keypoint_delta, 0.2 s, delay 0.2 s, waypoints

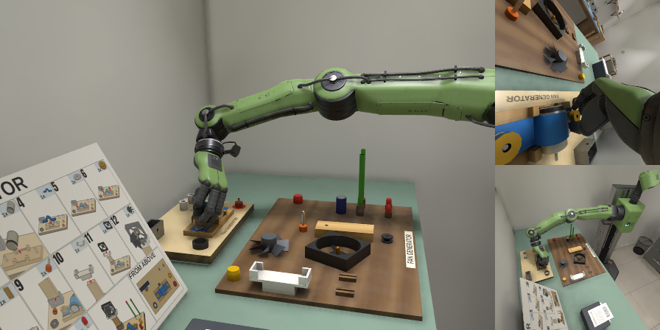R -113 367 918, -43 88 -20, 43 0 -90, 21, tips 15 28 124, 24 66 125, 7 64 126, -10 40 66. Base. Camera 428, -1 27 96, 100 3 0

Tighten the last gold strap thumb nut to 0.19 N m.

R489493488528513521514512525t500505499i499496500m500496498r500500500 B500500500
